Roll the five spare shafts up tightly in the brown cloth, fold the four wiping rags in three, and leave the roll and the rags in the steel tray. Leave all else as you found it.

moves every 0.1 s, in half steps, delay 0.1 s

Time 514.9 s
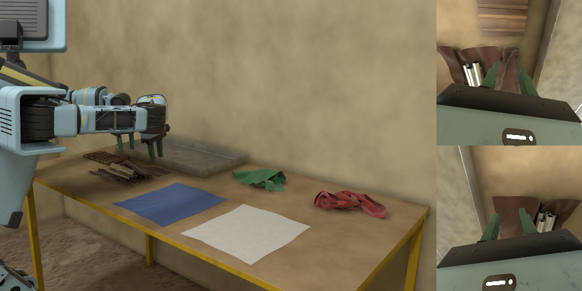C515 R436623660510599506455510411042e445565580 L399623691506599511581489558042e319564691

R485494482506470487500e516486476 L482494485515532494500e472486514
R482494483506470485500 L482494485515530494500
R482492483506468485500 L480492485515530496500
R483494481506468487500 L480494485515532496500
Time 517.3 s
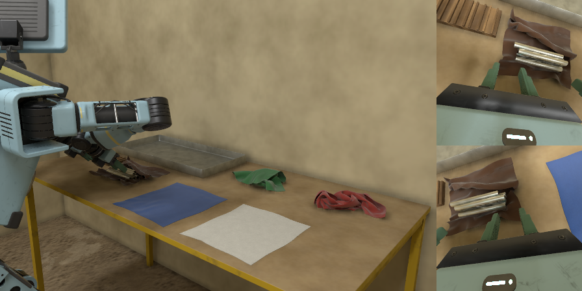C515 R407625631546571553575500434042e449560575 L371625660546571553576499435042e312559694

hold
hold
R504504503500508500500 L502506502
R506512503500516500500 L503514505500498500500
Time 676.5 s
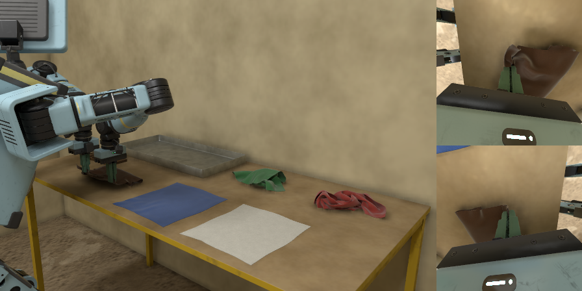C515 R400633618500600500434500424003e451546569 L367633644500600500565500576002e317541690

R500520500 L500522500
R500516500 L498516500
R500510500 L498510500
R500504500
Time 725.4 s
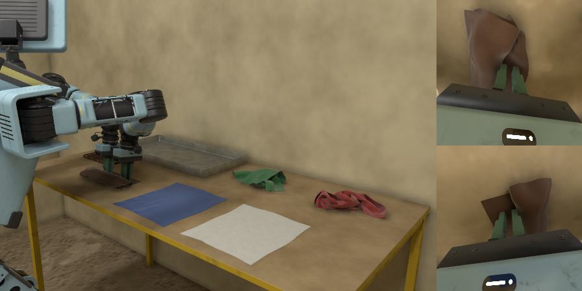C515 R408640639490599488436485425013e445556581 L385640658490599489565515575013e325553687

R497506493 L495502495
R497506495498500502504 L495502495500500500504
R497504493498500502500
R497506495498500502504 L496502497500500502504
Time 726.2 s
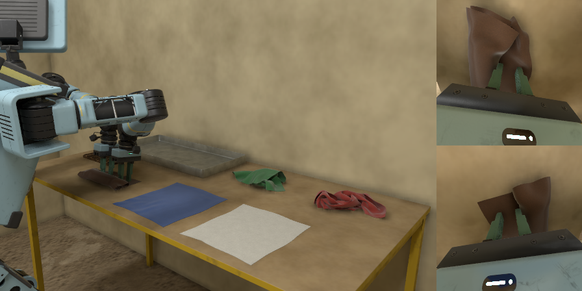C515 R407640638490599489436485425027e445555581 L384640656490599488564516575027e325553688

R497504495e497496504 L497502495
R497506495 L496502497
hold
hold
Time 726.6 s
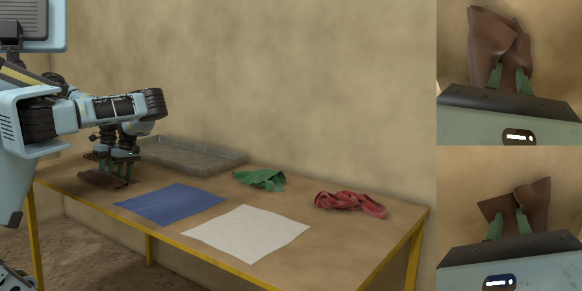C515 R407640638490599488436485425030e445554581 L384640656490599489564515575030e325553688

hold
R499506496500500500497 L498502500500502500497
hold
R498504498
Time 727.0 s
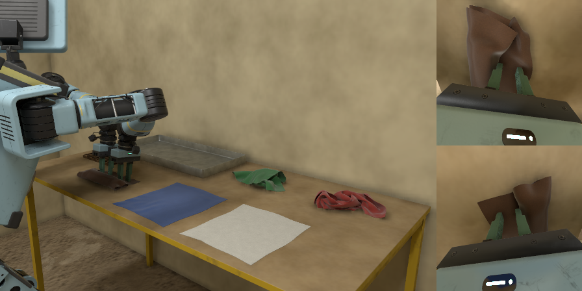C515 R407640637490599489436486425027e445554581 L384640656490599489565515575027e324553688

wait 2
R500502498 L500500500
R500502498498500502496 L502500500498500502496
R502500500 L502498502
L504496503500500500500
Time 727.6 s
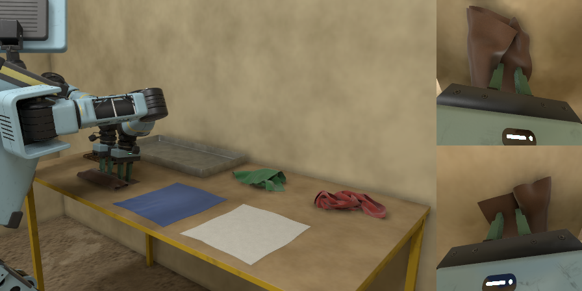C515 R407640637490599489436485425023e445554581 L384640656490599488565516574023e325553688

R502494502 L504492503
R504490503 L504490503
R506482503 L501484504
R508476503 L501476504
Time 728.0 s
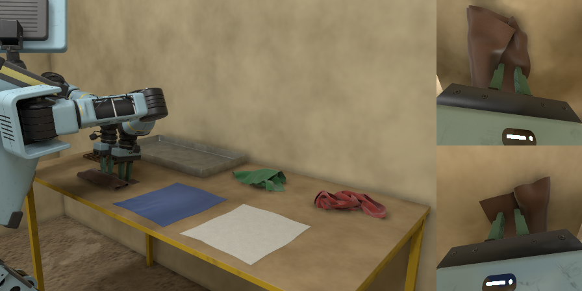C515 R407639638490599488436484425023e445554581 L384638656490599488565516574023e324552688

R508472503 L503472505
R506470501 L503470507e500478498
R506472501500498498500 L503472507500502498500
R508476501502494498500 L501476504502506498500
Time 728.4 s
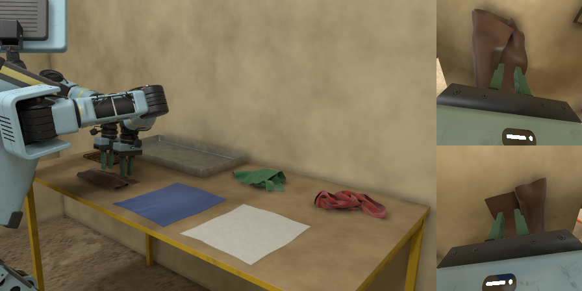C515 R409632638490599488436484425023e446550579 L385632658490599488565515574023e323548688

R510482501505484497500 L501482508505512497500
R510488501507476495504 L501488508507520495503
R510492501507470493500e501486496 L501492508507526493500
R510494501509468493505e501486496 L501494508509530491500
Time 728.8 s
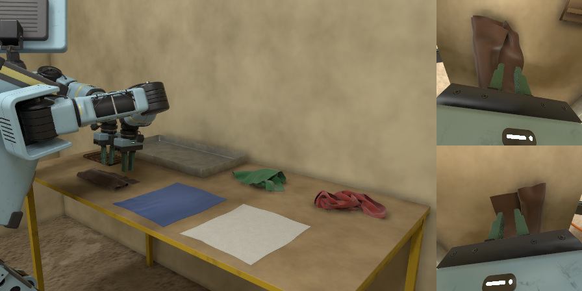C515 R410629638493599490444488418024e447549578 L385629659492599492572512569026e323546688

R510494501509466491500e501486496 L501494510509530491500
R510496501509466491500 L501496510509530493504
R510496501509466493500 L501496510509530493500
R510494501509466493503 L501496508509530491500
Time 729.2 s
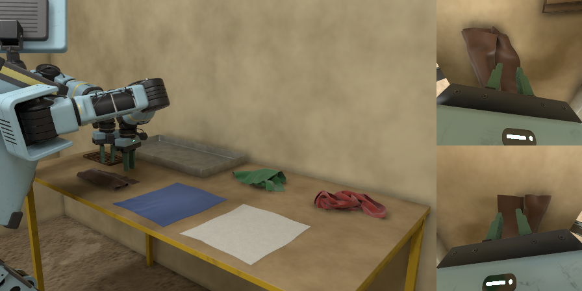C515 R413628639501600496465497406029e447546577 L385627661496600500586503552030e321544689

R510496501509466491500 L501496508509530491500e490486503
R510496503509468491500 L501494508509530491504e492484501
R508496503509468493500 L503494508509530491500
R508498501507466493504 L501498508511530494500
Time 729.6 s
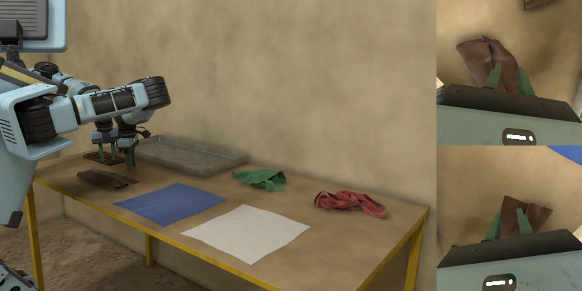C515 R415626639507600505490505401032e448544574 L386626663504600507595494531034e319541689

R508498503508466489500 L501498506513528496500
R506500503506468487500 L501502504512528498503
R504504503504468486500 L501504504514528500500
R504506503502468486500e495488505 L501506504516526502500
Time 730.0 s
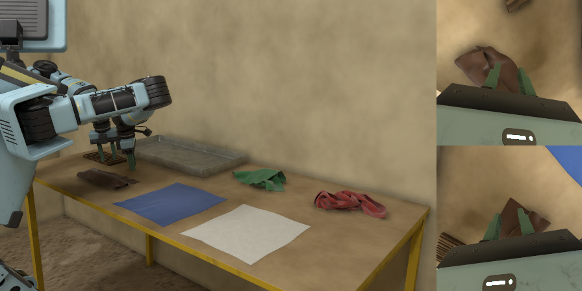C515 R416626640512599512515510402036e449544572 L386626664509599514599489509037e319540689

R504506503502468484500 L502506502516526502500
R501504504502468484504 L502506502516526502500e514488490
R501504504504466484500 L501504504516526502500
R503506505504466486505 L502506502516526502504
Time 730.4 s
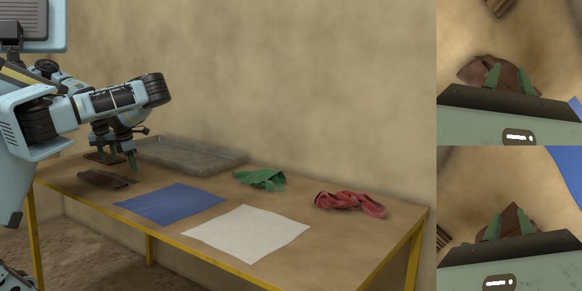C515 R417627640520596518540509409036e448542574 L386627665511597523599491488037e321539687

R502508502502468486500 L502508502516526502500
R501504504502470484500 L504506503516526500505
R501504504502470484500 L502504502516526500500
R502506502502470486500 L502504500514524502500
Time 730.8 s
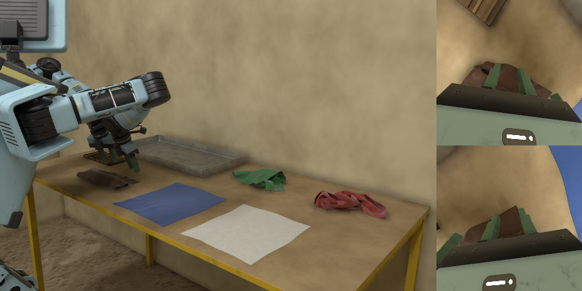C515 R418629641525593525561505421041e448541574 L387629666516594532595495468039e324538686

R502504502503476490500 L502504500512518502500
R502502502503484492500 L502504500508512501500
R500502502501492496500 L500502500504508501500
hold
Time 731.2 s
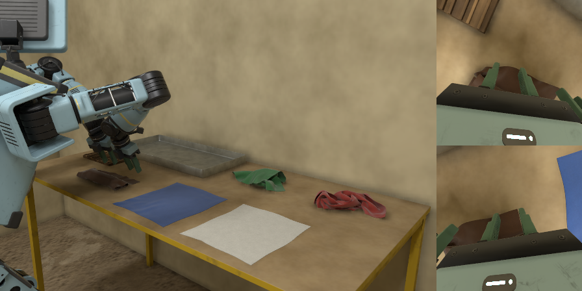C515 R418629642528591532575501434041e448541574 L387629666519591537589500455042e325537684

R500500500500500500500
hold
hold
R500504502 L500504500
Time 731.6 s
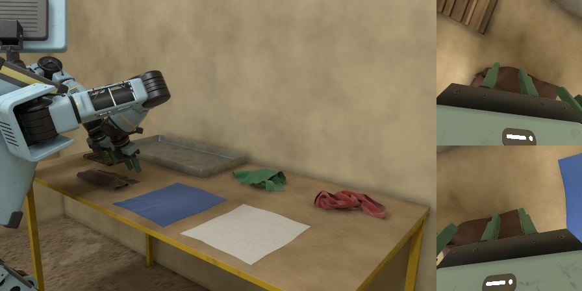C515 R418630642528591532576500435041e448541574 L387629666520591537588500453042e325537684

R499510504 L500512502
R497520506 L500520502
R497526510 L500526500
R497528510 L500528500e511514496
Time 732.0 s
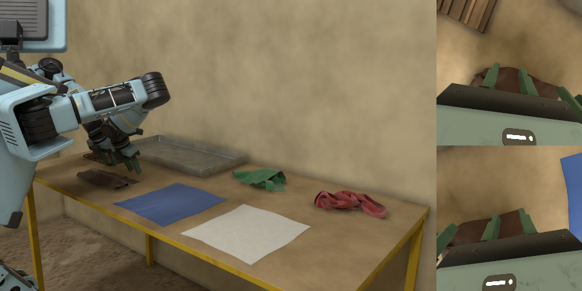C515 R418632643528591532575500434041e447542575 L387632666520591537588500453042e326539685

R499526506 L500526500
R500522502 L500522500
R500520500 L500518500
R500516500 L500514500
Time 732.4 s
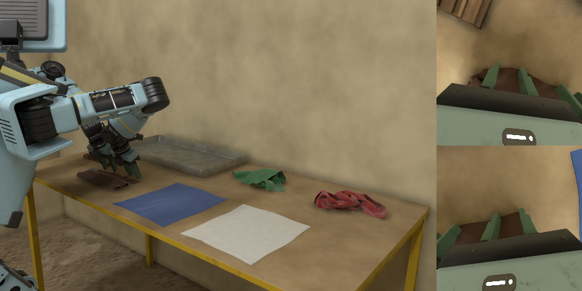C515 R417637644528591532575500434041e446546578 L387637666520591537588500453042e328542684

R500510500 L500512500
R500508500 L500510500
R500506500e497496504 L500506500
hold
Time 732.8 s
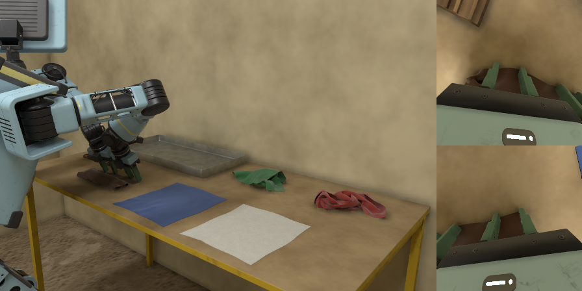C515 R417640644528591532575500434041e446548578 L387640666520591537588500453042e328544684

hold
R500506500500500500497 L500504500500500500497
R500506500500498500496
hold
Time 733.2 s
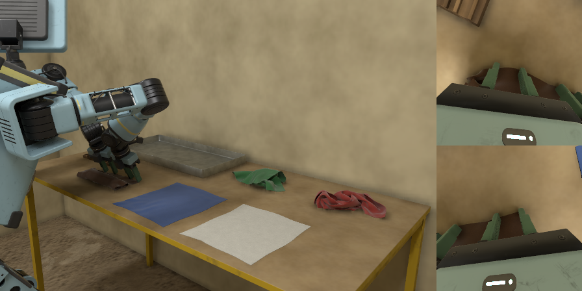C515 R417640644528590532575500434038e446547579 L387640666520590538588500453042e329544684

R500506500498500502503
R500506500498500502497 L500504500498500500494
R500504500500500500500
hold
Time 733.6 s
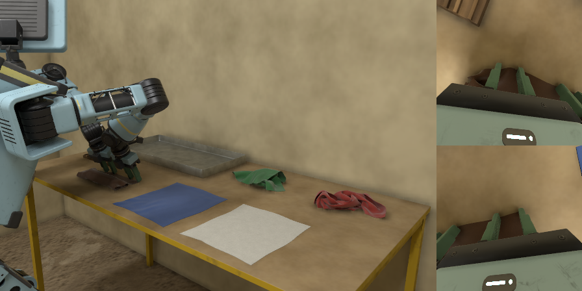C515 R417640644528591532576500435039e446547579 L387640666520590538588500453033e328544684

hold
R500506498500500500494 L500504502500500500496
hold
hold
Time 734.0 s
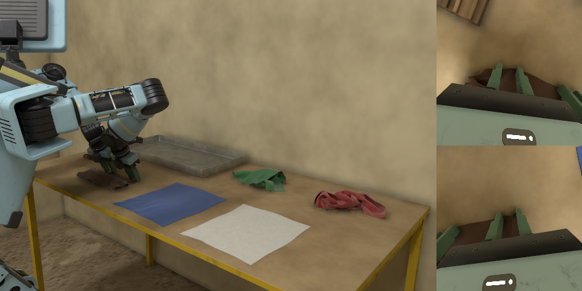C515 R417640644528590533576500435028e446547579 L387640666520590538588500453029e328544684

R500506498498500502496 L500504500500498500495
hold
hold
R502506500500500500494 L500504502498500502495
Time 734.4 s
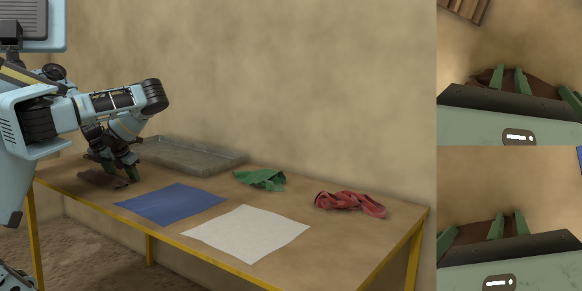C515 R417640644528590532576500435025e446547579 L387640666520590538589500454024e329544684

hold
L502504502500500500500
R502506498498500500496 L502504502500500500495
hold
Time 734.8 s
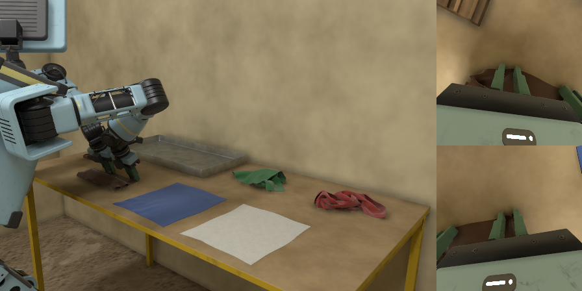C515 R417640644528590533576500435019e446547579 L387640666520591537589500454020e329544684

L498504502500500500500
R500506498500500500495 L498504502500500500495
L500504502
hold
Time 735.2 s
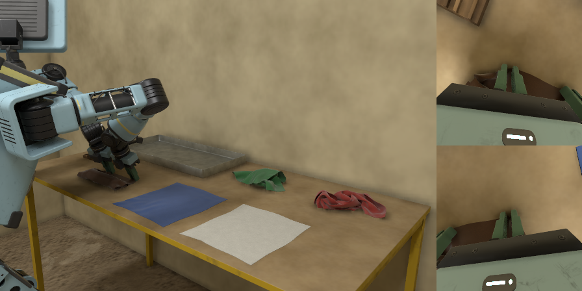C515 R417640644528590533576500435011e446547579 L387640666520591537588500453011e328544684

hold
R502506500498500502497 L500504502500500500497
L500504502500500500504
L498504502500500500509
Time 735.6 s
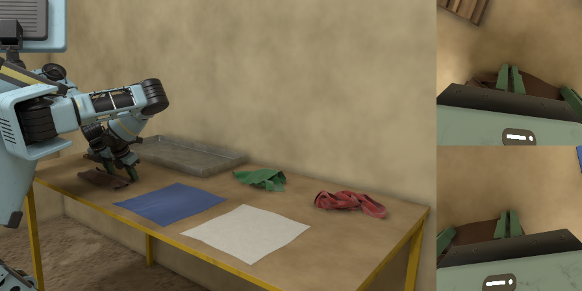C515 R417640644528590533576500435006e446547579 L387640666520591537588500453008e328544684

R502504498500500500503 L498504502500500502490
L500504502500500502497
R500506498498500500497 L500504502
hold
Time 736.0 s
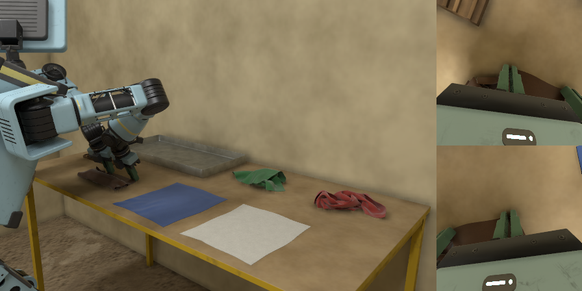C515 R417640644527590533576501435008e446547579 L387640666520591537588500453006e328544684

hold
R500506500500500500500
L500504502500500500490
hold
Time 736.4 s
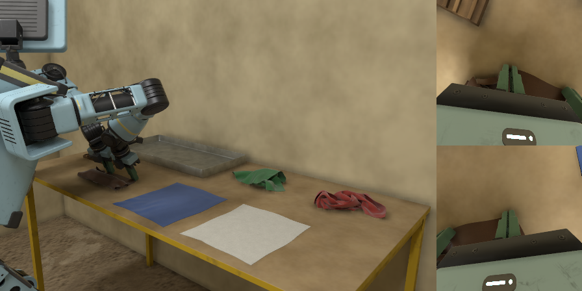C515 R417640644528590532576500435002e446547579 L387640666520591537588500453005e328544684

hold
hold
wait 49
R500502500 L498500502
R500496498 L498496502
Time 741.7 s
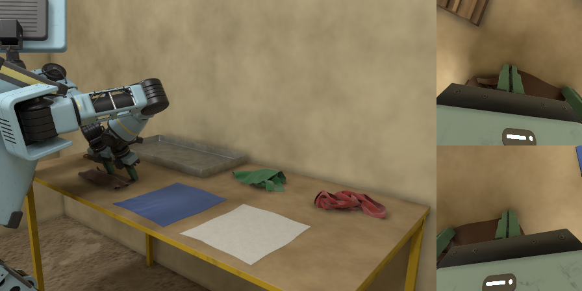C515 R417640644528590532576500435002e446547579 L387640666520591537588500453004e328544684

R498488498 L498488500
R497480495 L499480496500502500500
R495476495 L497478493502504500500
R493476493502500498500 L495478493502506498500
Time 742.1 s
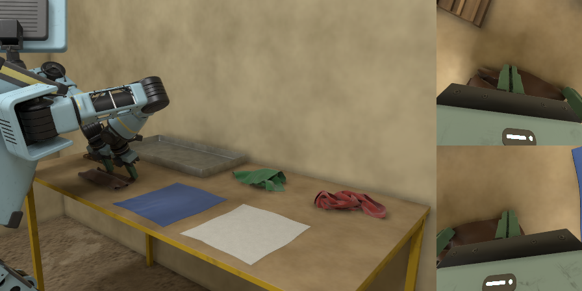C515 R417637643528591532576500435002e446546578 L386637665520591537588500452004e328542684

R493476491 L495478493502506498500
R493478491502500498500 L493480493502506498500
R492480489 L493480491502506498500
R488480488502500498500 L492482489502506498500
